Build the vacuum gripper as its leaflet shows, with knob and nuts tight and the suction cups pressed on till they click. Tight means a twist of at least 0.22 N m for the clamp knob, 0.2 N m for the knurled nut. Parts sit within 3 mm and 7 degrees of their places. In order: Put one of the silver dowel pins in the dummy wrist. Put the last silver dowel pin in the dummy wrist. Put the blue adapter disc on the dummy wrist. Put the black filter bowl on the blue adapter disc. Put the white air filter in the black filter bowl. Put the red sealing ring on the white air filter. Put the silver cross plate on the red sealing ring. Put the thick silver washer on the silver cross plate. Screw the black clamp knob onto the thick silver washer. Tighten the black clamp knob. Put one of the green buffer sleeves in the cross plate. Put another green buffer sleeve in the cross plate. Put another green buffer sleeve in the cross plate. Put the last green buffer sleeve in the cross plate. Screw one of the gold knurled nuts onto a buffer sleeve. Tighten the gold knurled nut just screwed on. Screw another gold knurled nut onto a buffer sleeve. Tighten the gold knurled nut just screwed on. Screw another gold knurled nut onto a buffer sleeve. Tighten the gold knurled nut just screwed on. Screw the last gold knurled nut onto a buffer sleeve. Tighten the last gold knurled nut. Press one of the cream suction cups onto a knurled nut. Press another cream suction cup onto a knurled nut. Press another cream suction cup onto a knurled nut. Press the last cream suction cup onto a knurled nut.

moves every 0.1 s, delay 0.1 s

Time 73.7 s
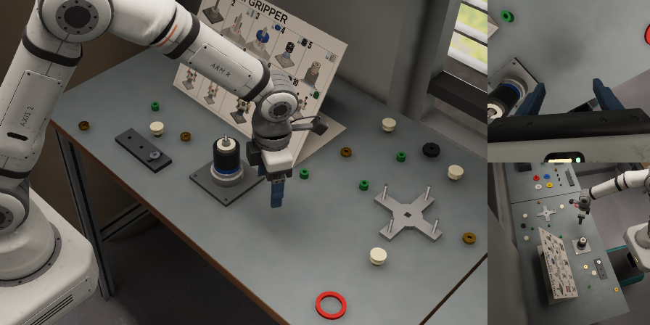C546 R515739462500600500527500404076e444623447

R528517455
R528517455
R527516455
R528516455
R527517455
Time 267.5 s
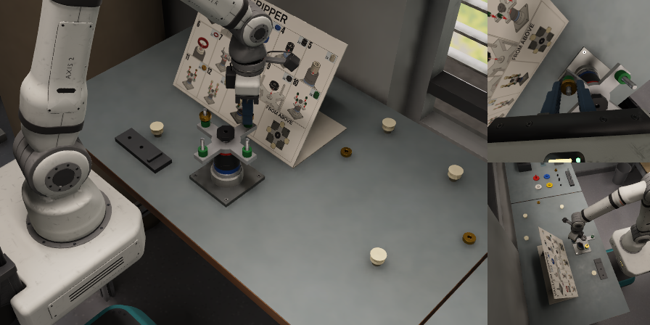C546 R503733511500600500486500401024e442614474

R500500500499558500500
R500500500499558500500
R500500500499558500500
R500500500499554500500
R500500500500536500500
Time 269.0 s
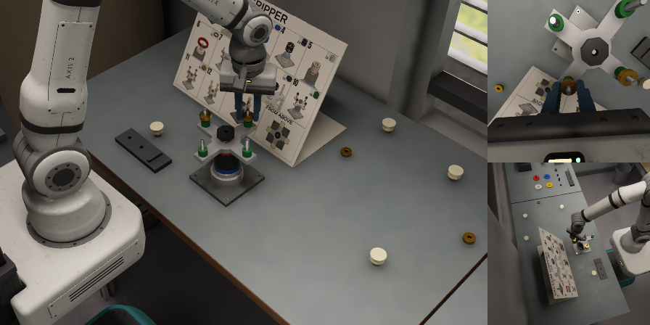C546 R503733511500600500401500512024e442614474

R500500500500517500500
hold
hold
R500500500500512500500
R500500500499521500500
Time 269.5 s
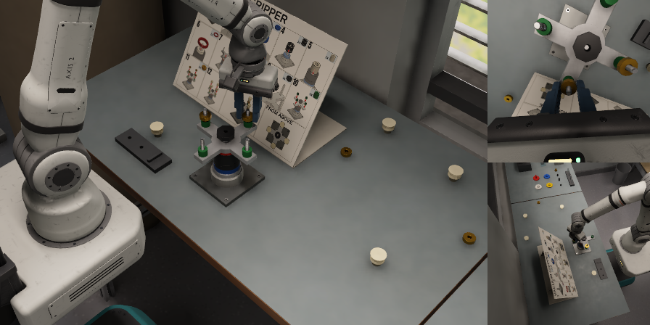C546 R503733511500600500404500529025e442614474

R500500500499516500500
R500500500500506500500
hold
hold
hold
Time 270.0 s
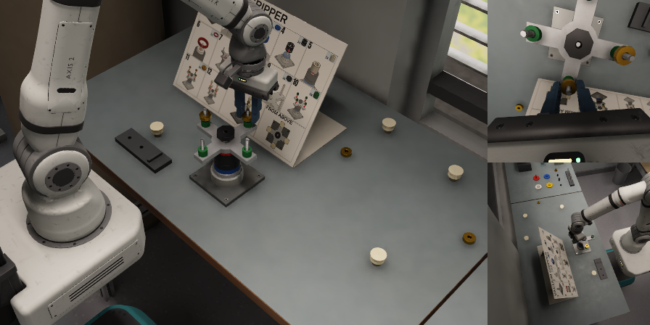C546 R503733511500600500412500548024e442614474

R499500500500500500510
R499500500500500500509
hold
R500499500
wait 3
R500486500
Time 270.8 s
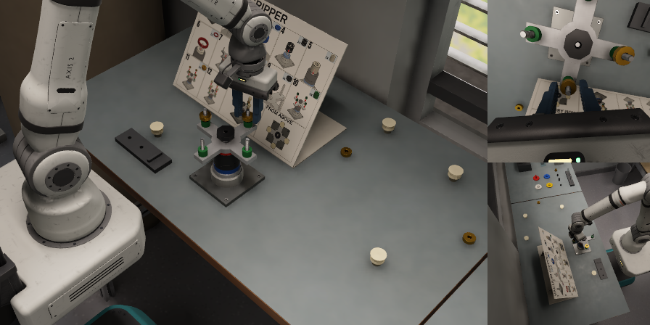C546 R503732511500600500412500548033e442614474

R502473499500500500511
R511469494502499499500
R522478489505497498500
R535497488507495497500
R543515490508494496500
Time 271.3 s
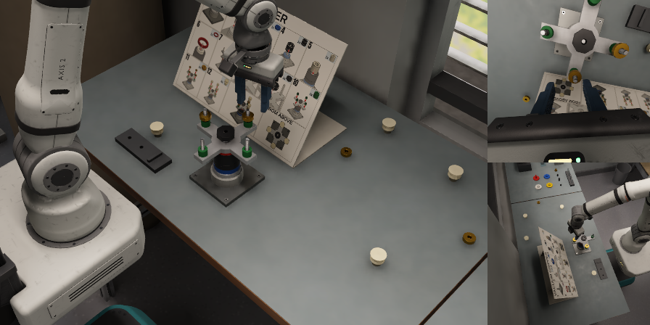C546 R509722508502600505411500545044e440613470

R548525493509493496500
R549527495509492496500
R547527497508491496500
R546528500508491497500
R546529505507489497500
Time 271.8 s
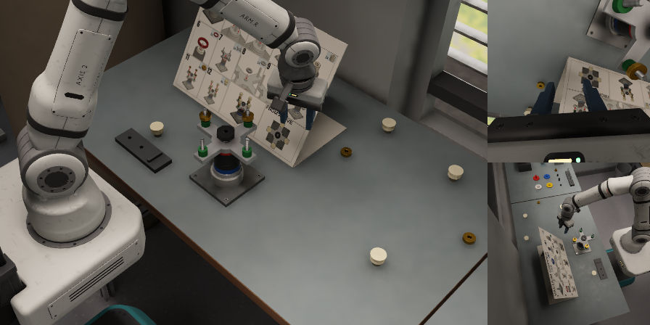C546 R533734506506598520405500532044e462622472

R546529508506488498500
R544529512505486498500
R540530516504486499500
R534531520503486499500
R525531521502487499500
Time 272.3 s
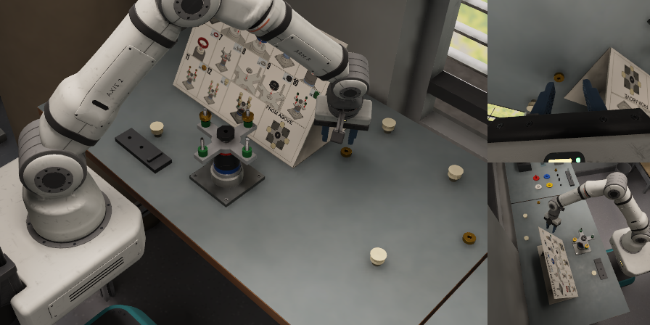C546 R554748510503596529401499512044e481636475

R511527518501492499500
R500521512500497499500
R496511506
hold
hold
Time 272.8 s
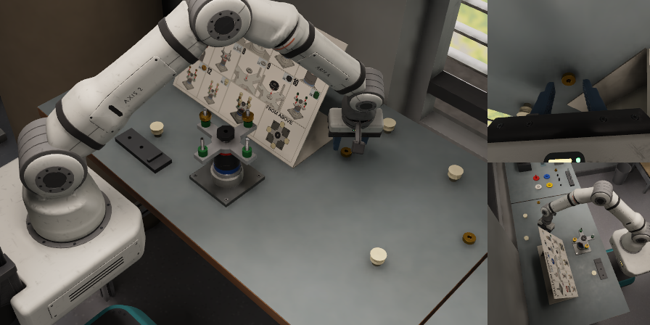C546 R560760518500595531400500499044e490647480

hold
R500506503
R501512506
R501514506
R500512504
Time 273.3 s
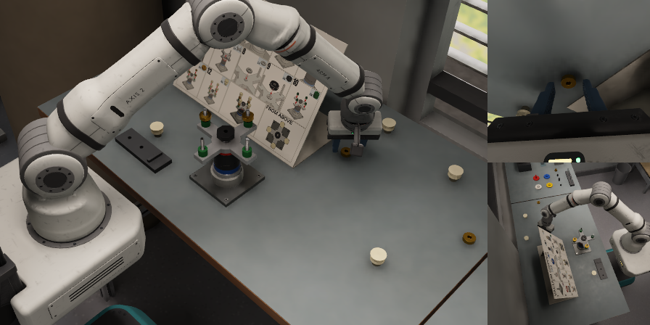C546 R560763519500595531400500499044e491648481

R499507502
hold
hold
R500499500500500500469
hold
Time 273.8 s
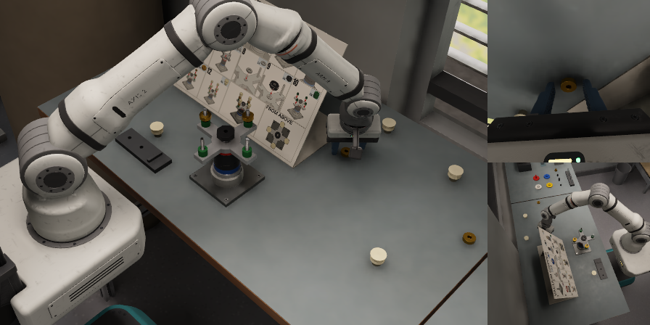C546 R560766520500595531400500499044e492650482

hold
hold
hold
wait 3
R500495500
R501489498500499500500
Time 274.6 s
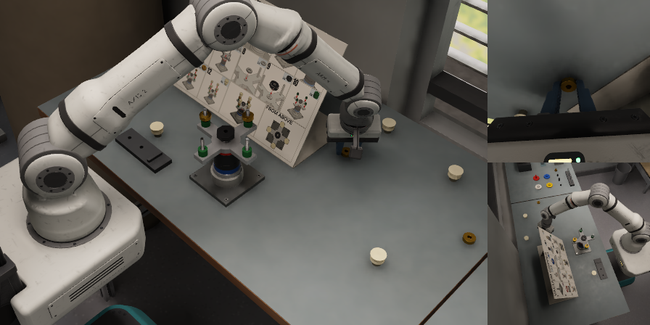C546 R560766520500595531400500499024e492650482

R502478491500498500500
R502469482500497500500
R493463472499492500500
R480462466498486500500
R470463465498483500500
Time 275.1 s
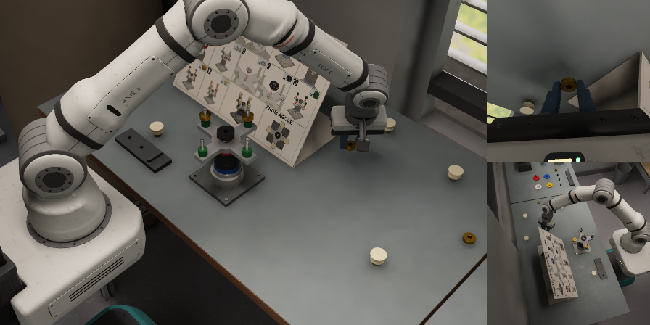C546 R558752512498595530400501491024e485640475

R464465467499481501500
R459468471499480501500
R456470475499480501500
R452472479499480501500
R450475483500480501500
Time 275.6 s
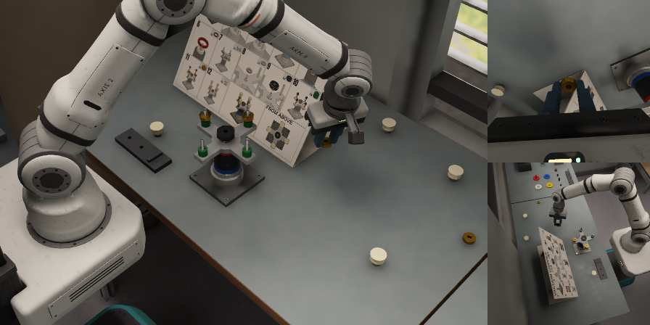C546 R541736497490596526408501461024e472628468

R448478487501479501500
R447480490501479501500
R447482492501480502500
R450485495501482502500
R460492497501486502500
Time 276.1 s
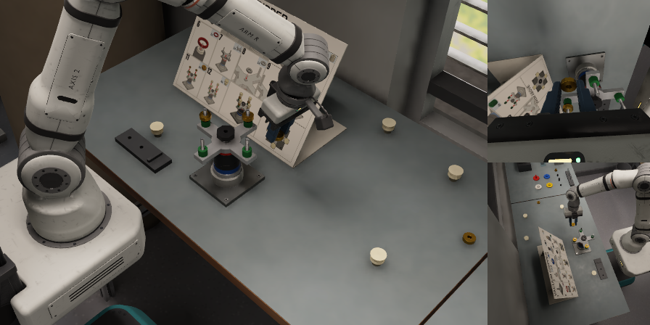C546 R512724490480596521430500429024e447615464

R472499498501490502500
R486502499
R495501500500498501500
hold
R500500500
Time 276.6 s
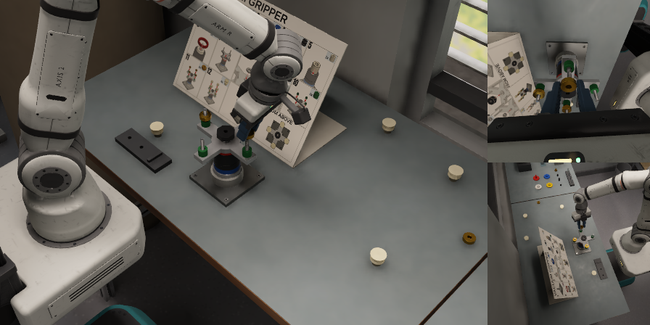C546 R502724489475595519439500421024e443613463

hold
R500501499
R499502498
R499505498
R499507499
R500505500
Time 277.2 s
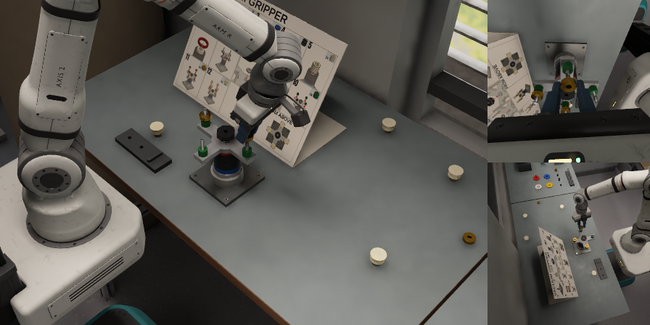C546 R502726489475595519439500421024e444614463

hold
hold
hold
R500506500
R500512500
R500514500
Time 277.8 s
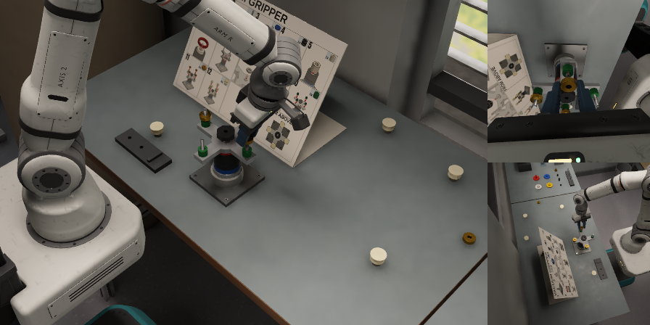C546 R502729489475595519439500421024e446614464

R500510500
R500505500
hold
hold
R500503499500500499512
hold
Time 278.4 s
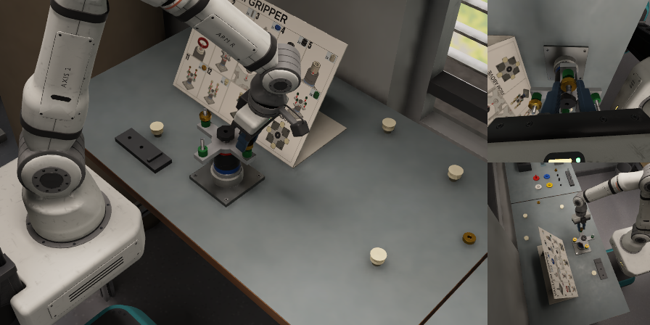C546 R502731489475595519439500421024e447615464

hold
hold
hold
hold
R500499500498500498500
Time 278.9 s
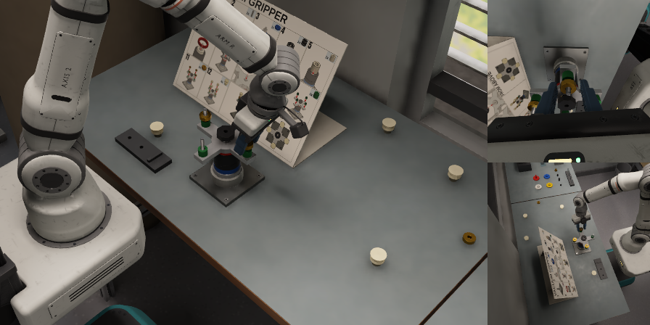C546 R502732489476595519439500421036e448615464

R501500500495500493500
R501500500492500490500
R501500499491500489500
R501500499491500488500
R501500498491500488500
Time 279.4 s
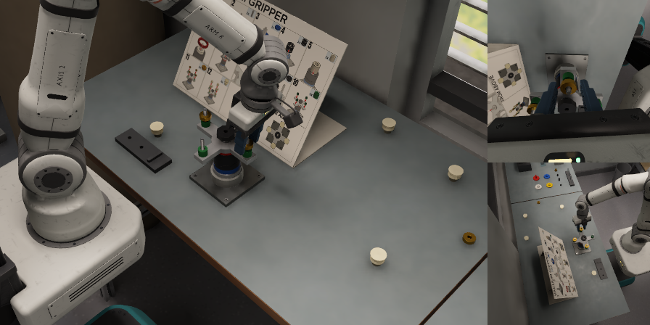C546 R502732488490599508439500421036e440613465

R501500499493488491497
R501500499497466495500
R501500500500450499500
R500499500501444500500
R500500500500444500500
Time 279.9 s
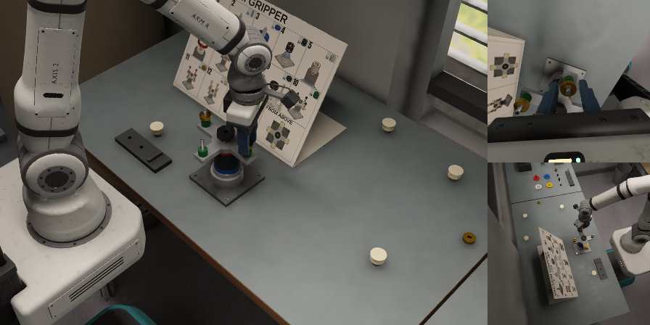C546 R503732488500600500486500401033e437612465

R500500500500444500500
R499500500500444500500
R500500500501443500500
R500500500501443500500
R500500500500444500500
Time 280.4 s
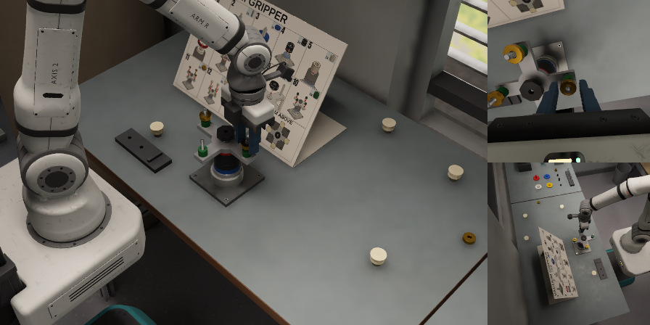C546 R503732488500600500570500428033e437612465

R500500500500444500500
R500500500500443500500
R500500500500443500500
R500499500500444500500
R500499500501444500500
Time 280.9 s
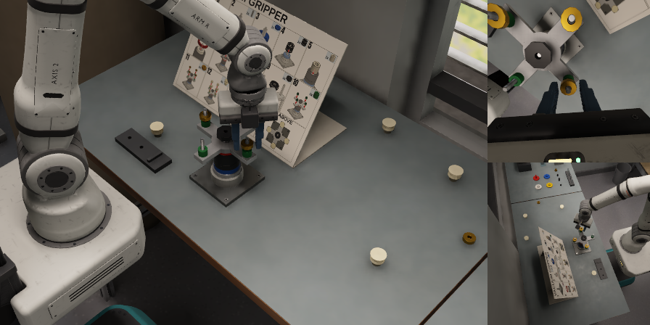C546 R503732488500600500595500532033e437612465

R500500500501444500500
R500500500500443500500
R500500500500443500500
R500500500500456500500
R500500500500478500500
